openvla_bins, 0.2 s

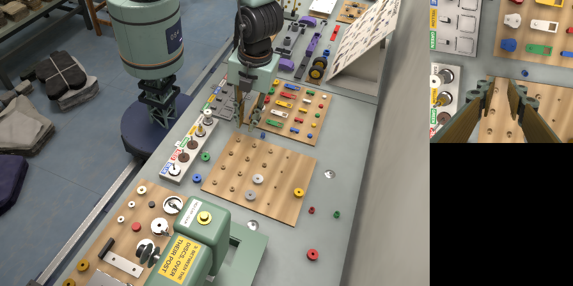R 98 -67 1020, -2 65 76, 91 32 -25, 28. Base. Camera 1590, 0 -65 -76

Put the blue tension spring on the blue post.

156 134 137 128 128 128 40 128 128 128
